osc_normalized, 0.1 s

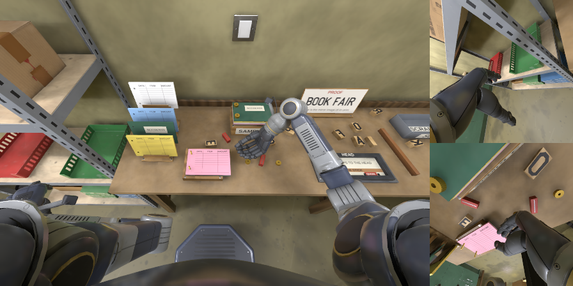R 442 -96 93, -24 91 -34, 3 -34 -94, 16, tips 15 32 124, 21 62 126, 4 62 125, -13 62 121, -27 65 109. L 227 543 85, -6 34 -94, -85 -51 -13, 96, tips 15 12 123, 21 -106 124, 4 -106 125, -13 -107 122, -28 -104 102. Base. Head 0 56. Camera 103 0 628, 56 0 -83, 0 -100 0

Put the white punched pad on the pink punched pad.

[0.063, 0.043, 0.038, 0.021, -0.101, 0.020, 0.68, 0.000, 0.000, 0.000, 0.000, 0.000, 0.000, 0.000, 0.000, 0.000, 0.000, 0.000, 0.000, 0.000, 0.000, 0.000, 0.000, 0.000, 0.000, 0.000, 0.000, 0.000, -1.00, 0.000, 0.000, 0.000, 0.000, 0.000, 0.000, 0.000, 0.000, 0.000, 0.000, 0.000, 0.000, 0.000, 0.000, 0.000, 0.000, 0.000, 0.000, 0.000, 0.000]
